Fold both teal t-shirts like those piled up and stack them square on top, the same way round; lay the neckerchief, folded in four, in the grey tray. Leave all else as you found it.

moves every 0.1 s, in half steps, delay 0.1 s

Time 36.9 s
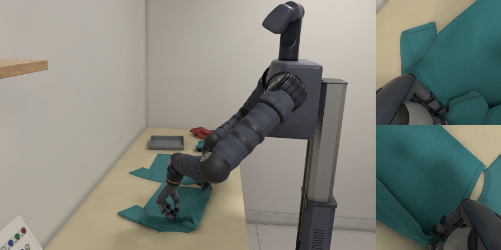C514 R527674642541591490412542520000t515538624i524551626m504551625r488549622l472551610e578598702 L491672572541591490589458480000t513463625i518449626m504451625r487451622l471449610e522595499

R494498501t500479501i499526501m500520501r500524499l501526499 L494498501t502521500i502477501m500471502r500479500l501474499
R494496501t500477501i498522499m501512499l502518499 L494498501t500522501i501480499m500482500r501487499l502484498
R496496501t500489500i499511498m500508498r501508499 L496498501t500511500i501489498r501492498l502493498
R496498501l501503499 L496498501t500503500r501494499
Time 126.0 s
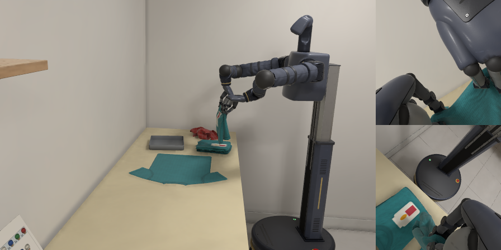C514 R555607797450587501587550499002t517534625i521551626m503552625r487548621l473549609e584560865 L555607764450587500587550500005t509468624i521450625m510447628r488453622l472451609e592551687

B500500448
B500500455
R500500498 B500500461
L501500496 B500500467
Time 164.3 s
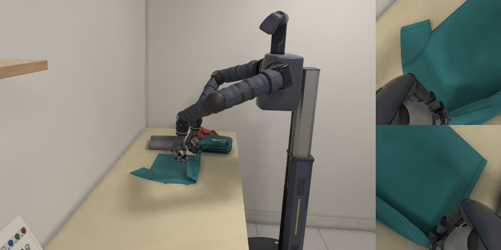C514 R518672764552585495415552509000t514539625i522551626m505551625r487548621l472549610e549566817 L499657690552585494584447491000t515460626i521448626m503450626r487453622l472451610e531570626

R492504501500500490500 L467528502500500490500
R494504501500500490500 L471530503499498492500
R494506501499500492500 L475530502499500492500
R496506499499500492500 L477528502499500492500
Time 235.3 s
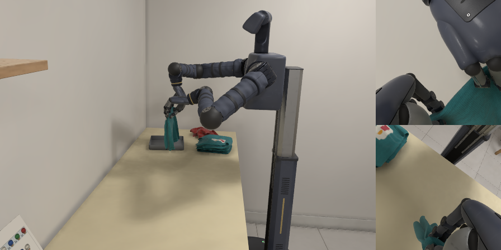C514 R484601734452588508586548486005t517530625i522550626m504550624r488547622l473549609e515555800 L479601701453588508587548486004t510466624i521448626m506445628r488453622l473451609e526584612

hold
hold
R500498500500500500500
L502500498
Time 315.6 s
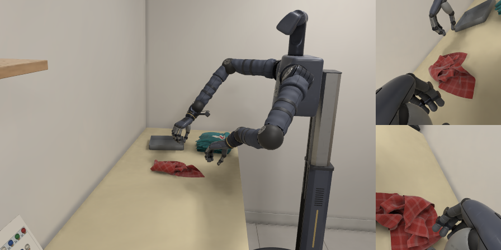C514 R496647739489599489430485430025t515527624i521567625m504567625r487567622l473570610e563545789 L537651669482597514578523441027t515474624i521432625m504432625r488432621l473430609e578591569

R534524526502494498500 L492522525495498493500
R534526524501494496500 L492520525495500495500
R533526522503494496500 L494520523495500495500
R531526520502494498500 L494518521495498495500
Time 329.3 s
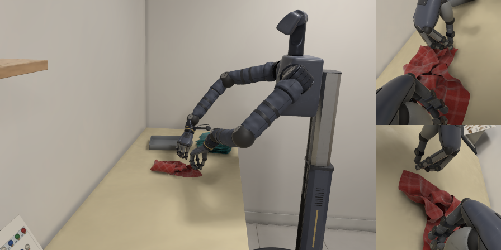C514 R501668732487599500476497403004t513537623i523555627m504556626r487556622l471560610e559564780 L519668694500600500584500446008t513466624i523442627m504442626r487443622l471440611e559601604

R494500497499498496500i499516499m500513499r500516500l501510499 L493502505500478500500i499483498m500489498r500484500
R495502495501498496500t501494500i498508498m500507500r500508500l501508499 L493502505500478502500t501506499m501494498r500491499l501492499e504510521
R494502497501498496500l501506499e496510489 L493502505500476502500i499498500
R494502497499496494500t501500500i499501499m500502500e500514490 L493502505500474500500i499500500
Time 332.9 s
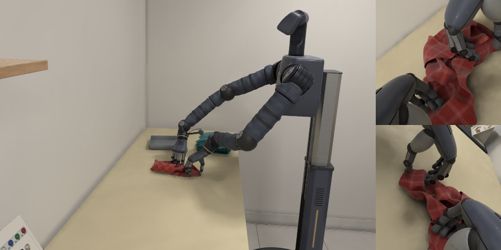C514 R496678728499600498481498402025t515525625i521565626m504567625r487565622l473569609e558580761 L513678697498600500600502507034t514481624i521433626m504431625r487430622l472428609e566611624

R500508490t500505500i500494500m500495500r500494500l500496500 L490508496t501495500i500506500m500505500r500505500l500505500
R500508490t500505500i500494500m500495500r500494500l500496500 L490510496t501494500i500506500m500505500r500505500l500505500
R500508490498500500500t500507500i500493500m500495500r500494500l500496500 L490510496499500504500t501494500i500506500m500505500r500505500l500506500
R499508492t500507500i500493500m500495500r500494500l499496500 L490510496t501494500i500506500m500505500r500505500l501506500
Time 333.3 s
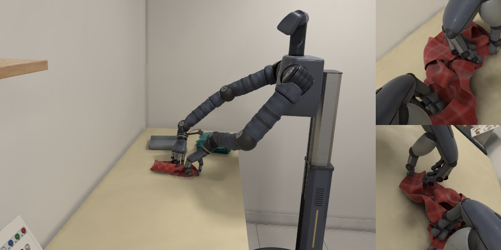C514 R496678726499600497481497402015t515529625i521557626m504560625r487558622l473563609e557581760 L511678697497600500600503507025t514478624i521440626m504437625r487437622l472434609e566610625

R499508492496500499500t501508499i500493499m500495500r500494499l499496500 L490510496t501494500i500507500m500505500r500505500l501506500
R500510490t501509499i500492498m500494500r500494499l500496500 L490510496t501494500i500507500m500505500r500505500l500506500
R500510490m500494499r500494500l500495500 L490510496t501494500i500507499m500505500r500506500l500505500
R500508490498500502500t500507500m500494500l500495500 L490510496t501493500i500507498m500505500r500506500l500506500
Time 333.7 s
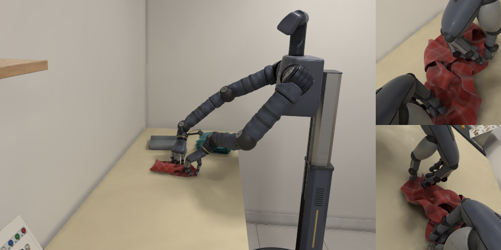C514 R496678725499600496481496402001t515535625i521550626m504554626r487550621l472558609e558582759 L510677697496600500600504507013t514473625i521448626m504443625r487443622l472442609e565610625

Rt500506499m500494500l500495500 L490510496499500504500t501493500m500505500r500506500l500506500
Ri500499500m500497500l500494500 L490510496t500493500m500506500r500506500l500506500
Rt502518494i499492497m500496497l500495500 Lt500497500m500506500r500505500l500505500
Rt503529489i498487494m501494496 Lt501494499i500499501m500502499
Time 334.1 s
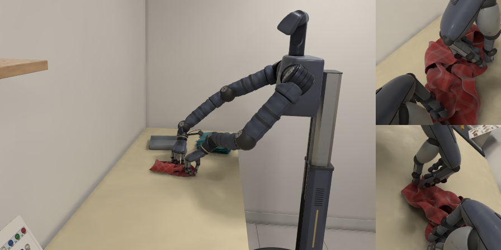C514 R496677724498600495481495402000t515535626i521549625m504550626r487547622l472551609e557582759 L509677697495600500600505506005t514470626i521453625m504448627r487451622l472449610e565610625

Rt504537484i498482492m501491495 Lt502482495i500505498m500505497
Lt503471490i499511495m500507496
Rt505533484 Lt503467486i498515493m501509495
Ri499484492 L498510498t503468486
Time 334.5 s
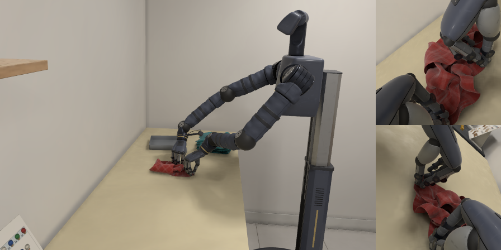C514 R496678724498600495481495402000t514541625i520547624m504551626r487547622l472549609e558582759 L508678697495600500600505506000t515463624i521457623m504451625r487453622l472451610e565610625

hold
Lm500509496
Rt505531485
hold
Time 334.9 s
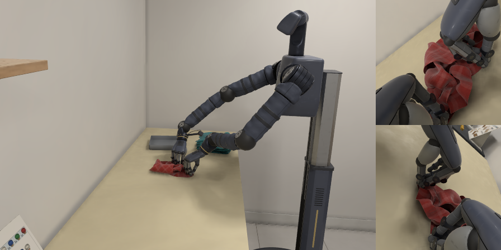C514 R496678724498600495481494402000t514542625i522547624m504552626r487547622l472549609e558582759 L508678697494600500600506507000t514462624i521457623m503450625r487453622l472451610e565610625

Lt505471487
Lm502509496
R500504500500500498500 L499504496
R500496500502500498500 L499498496498500498500m502510496
R500486502e498484522 L499488496499500496500
R499476504504500499500e497476528 L499480496501500496500
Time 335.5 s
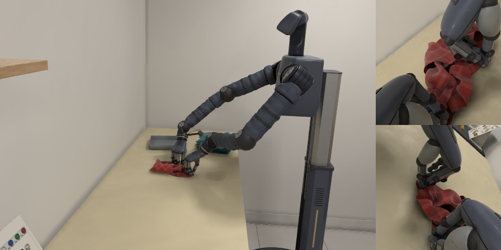C514 R496677724499600495481495402000t514542624i522547624m504552626r487547622l472549609e557581760 L508677696495600500600505506000t513461624i521456623m503450626r487453622l472451610e565610625

R501470504e495468528 L499474496501500496500t506472487m502511494
R505470507500504500500 L499470494500502498500
R506472509498506500500 L499470492500506500500
R508472512498508500500 L500472488499508504500
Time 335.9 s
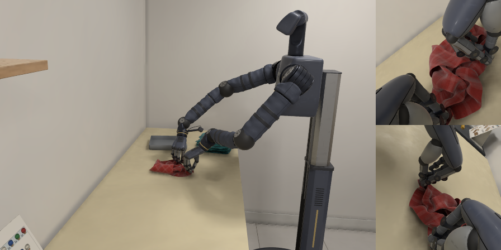C514 R496672725499600497480497402000t514542624i522547624m504552626r487547622l472549609e557575766 L508672695497600500600503506000t513460623i521456623m503450626r487453622l472451610e563609622

R510472514496508501500 L502474488501508504500
R513474517496510501500 L505474485501510504500e493488468
R515476517496510501500 L505474485499510504500
R517478517496508501500 L505478485499508504500
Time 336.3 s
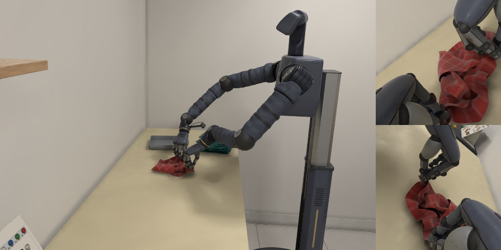C514 R498666728498600495474495404000t514542624i522547624m504552626r487547622l472549609e558568775 L508666692494600500600506499000t512460623i521456623m503450626r487453622l472451610e562607616

R516482515496506499500 L503482484499506504500
R514486513498506500500 L503484484499506504500
R510490510498504500500 L502488490
hold
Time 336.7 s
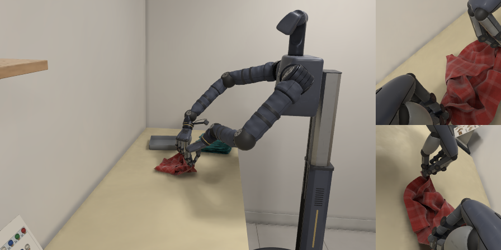C514 R501662731498600493468492405000t514542624i522547624m504552626r487547622l472549609e561564783 L509662689491600500599509494000t512460623i521456623m503450626r487453622l472451610e562605610

L500500500500502500500
hold
hold
R504490501500502502500 L499490496502502502500
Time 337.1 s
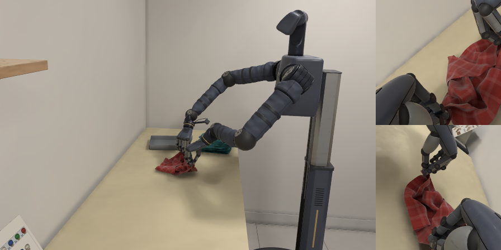C514 R502661732498600492468492406000t514542624i522547624m504552626r487547622l472549609e562564784 L509661689491600500599509493000t512460623i521456623m503450626r487453622l472451610e562605609

R506480503500504502500 L498480489502504502500
R507472505498506502500 L496472487500504502500
R507470505498506502500 L497470485500506502500
R509468506498506500500 L497468485502508502500
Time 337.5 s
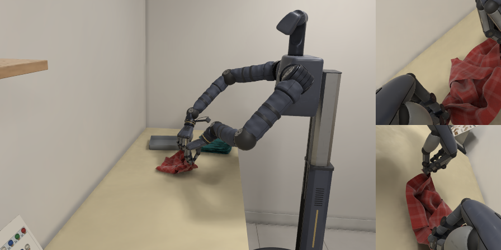C514 R503657732496600491466490407000t514542624i522547624m504552626r487547622l472549609e563560787 L508658687490599501599510490000t512460623i521456623m503450626r487453622l472451610e562604607

R509464506498508500500 L497466485502508502500
R510460504496508501500 L497462485500508502500e488478474
R509458506496508501500 L495460483499508504500e489476472
R509458506496508501500 L495458483501508504500e493478470
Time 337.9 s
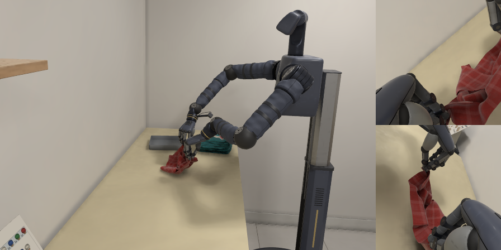C514 R505650733495599489460488409000t514542624i522547624m504552626r487547622l472549609e566554792 L507650684488599502598512485000t512460623i521456623m503450626r487453622l472451610e560600601

R509456506498508502500 L495456485502510502500
R509452506498508502500 L495454485500510502500
R508450503496510501500 L494452487501510504500
R506450503496510501500 L496452489501510504500
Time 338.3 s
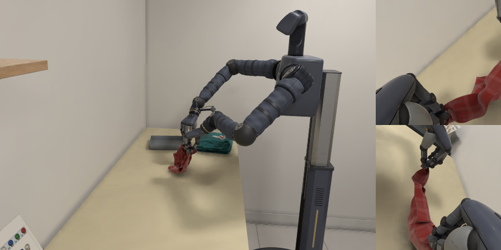C514 R507640735493599488455486412000t514542624i522547624m504552626r487547622l472549609e570546797 L506640680486599503596515478000t512460623i521456623m503450626r487453622l472451610e559595595

R505452505496510501500 L495450491501510504500
R503450505496510501500 L495448493501510504500
R502448502496508501500 L497450495501508504500e489472482
R502448502497506504500 L497448495501508504500
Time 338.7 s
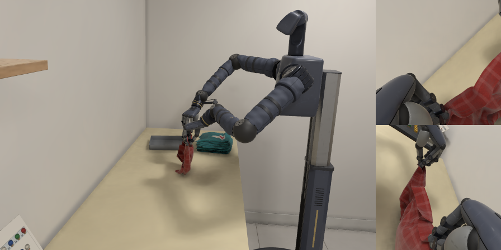C514 R508629735491598485448482416000t514542624i522547624m504552626r487547622l472549609e574538800 L505629678483598506594518471000t512460623i521456623m503450626r487453622l472451610e558590590

R504450503497508504500 L497448495501508504500
R502448502495508503500 L495448495501508504500
R502448502496508501500 L495448495501508504500
R502450502496508501500 L496450497503506505500
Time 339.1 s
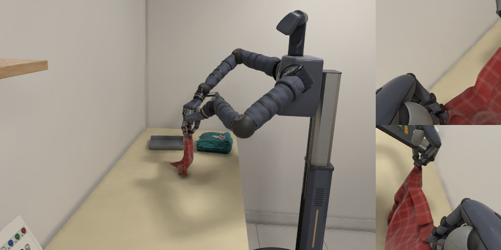C514 R508618736487598483444479420000t514542624i522547624m504552626r487547622l472549609e578530803 L504618678480598508591522465000t512460623i521456623m503450626r487453622l472451610e556585587

R502452502497508504500 L496452497503506505500
R502452500497506504500 L495452495501506504500
R502452500498506502500 L496452497501508504500e492470490
R502454502496506501500 L496454499501508504500
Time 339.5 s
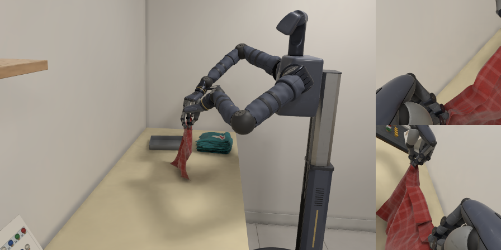C514 R508607736484597481440475424000t514542624i522547624m504552626r487547622l472549609e582523804 L503607677477597510589526461000t512460623i521456623m503450626r487453622l472451610e555580584

R502458500495506503500 L496456497502506502500
R502460500497506504500 L496458497502504502500
R502462500498506502500 L496460499501506504500
R500464500498506502500 L498464500501506504500
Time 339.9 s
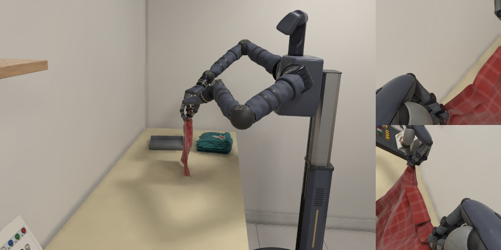C514 R508597736481596479437472427000t514542624i522547624m504552626r487547622l472549609e586517804 L502598677475596513586528457000t512460623i521456623m503450626r487453622l472451610e553575582

R500468500498506502500 L498466500502504502500
R500472500498504502500e513490504 L498470500502504502500
R500476500e513496506 L498476500502504502500
R500486500500502500500 L498486500
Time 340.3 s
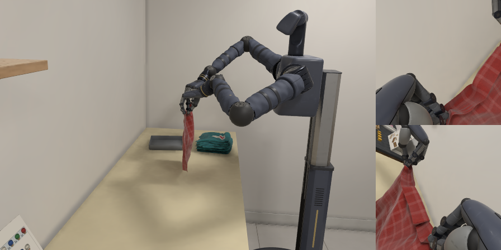C514 R508590736479595478435470431000t514542624i522547624m504552626r487547622l472549609e589513804 L501590677473595515584531454000t512460623i521456623m503450626r487453622l472451610e552572582

R500494500
hold
L500500500
hold
